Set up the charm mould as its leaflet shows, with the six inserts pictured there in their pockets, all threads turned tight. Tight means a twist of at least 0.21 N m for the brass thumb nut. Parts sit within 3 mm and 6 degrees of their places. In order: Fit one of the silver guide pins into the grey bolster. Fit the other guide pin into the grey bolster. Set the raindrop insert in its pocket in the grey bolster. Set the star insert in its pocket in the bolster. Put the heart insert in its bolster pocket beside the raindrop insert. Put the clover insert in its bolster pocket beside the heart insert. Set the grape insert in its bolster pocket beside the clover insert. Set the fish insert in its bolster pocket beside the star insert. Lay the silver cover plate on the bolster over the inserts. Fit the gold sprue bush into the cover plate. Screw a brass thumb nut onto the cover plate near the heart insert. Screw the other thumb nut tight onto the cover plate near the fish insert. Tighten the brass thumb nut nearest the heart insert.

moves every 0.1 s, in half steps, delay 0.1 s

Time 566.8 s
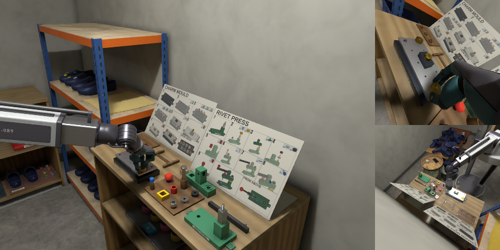C524 R454659502500600501535499594025t515530622i524569623m506571623r491531578l481532571e424605469

R501500498500538500500t502515494i498489497m500491497l502499496
R501500498500544500500t502516494i498488497r500499496l502499496
R501500498500546500500t504519493i498486497m500490497r500499496l502499496
R500500500500546500500t506522491i497485497m500489496r500499496l501499496
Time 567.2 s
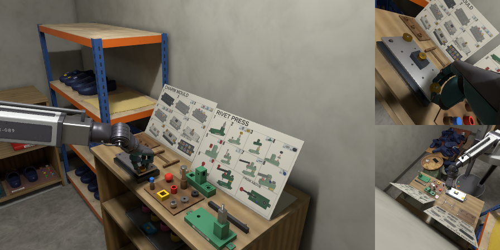C524 R454660502500600500559500581021t512532621i525567623m506569622r492530575l483531566e418605470

R502500501500546500500t509525489i497483496m499486495r500499496l501499496
R503500499498546499500t511529486i496482495m499484494r500499496l501500497
R503500499499542497500t513531484m499483493r500499496l501500497
R503498497501526498500i496482495r500499496
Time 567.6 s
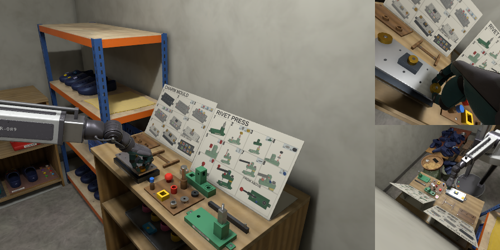C524 R454660503500600501585500553019t511533621i525564623m507569623r492529570l484530560e409604476

Rm498482492r500499496l500500498
hold
Rt511530484m498481492r500500496l500501499
R506500496498504499500
R504500495497518501500
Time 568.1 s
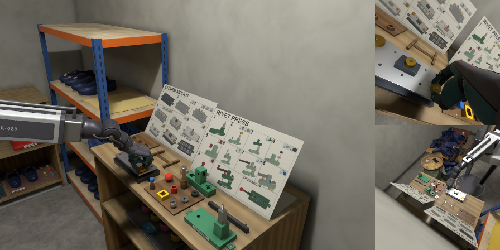C524 R454660503500600501586499550018t513533621i526564623m506569623r492528566l483530558e408604477

R504500495499532502500
R504500495500538500500t510529485i494482494r500501497
R504500495498534499500
R504500495498520499500
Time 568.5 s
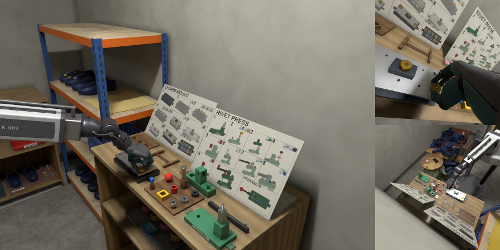C524 R454660503500600501594500533017t513534620i527564623m504568622r492529565l483531557e406604480

hold
Rt512529484m501483493
hold
R504500493497506501500
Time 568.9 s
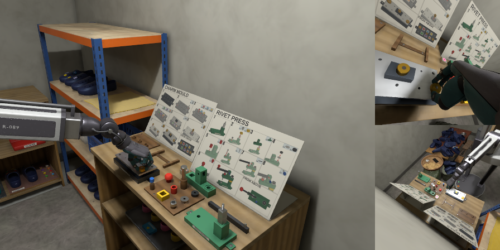C524 R454660503501600501597499525018t513534620i526565623m505568622r492529564l483531557e405604482

R504500495497520501500
R503500497500534500500t512529485i495480493
R504500495500538500500
R502500494497536501500
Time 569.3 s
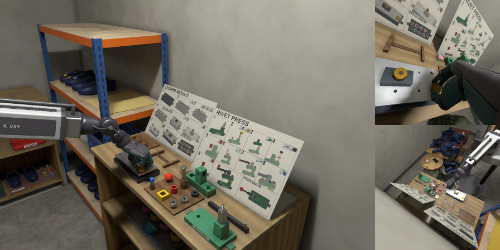C524 R454660503501600501600499509018t513533621i526565623m506568622r492529564l483531557e404604485

R502498494497522501500t514530484
hold
hold
R502500494500520500500
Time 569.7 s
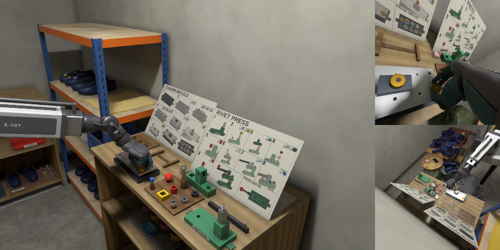C524 R454660503500600500600500498018t513533621i526564622m506569622r492529564l483531557e404604488

R502498494500534500500
R502498494497540501500
R502498494497538501500t515530483i494480493
R501498492498524499500
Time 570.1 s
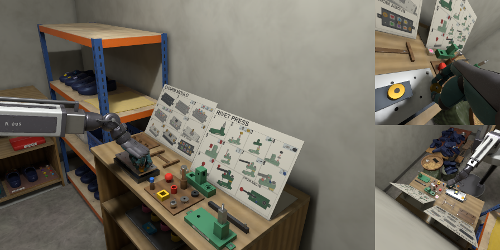C524 R454660504501600500597499476018t513533621i526564622m506569622r492529564l483531557e404605493

Rt517531483m499481492
R501498492499506502500
hold
Rt512525489i495484495m500486494r499500499l501500500
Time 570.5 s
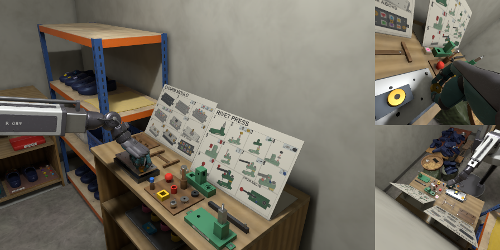C524 R454660504501600501595499470013t525538619i525562622m505569622r492529564l483531557e405605496

R498498489497498501500t494503499i499496499m501495499r500500499l501500500
R493496489497492501500t487480509i502503501m501503501r501500500l500500501
R493496489499490502500t487479509i502504501r501500500l500500501
R493498489499488502500t487480508i501504500m500503500r499500500
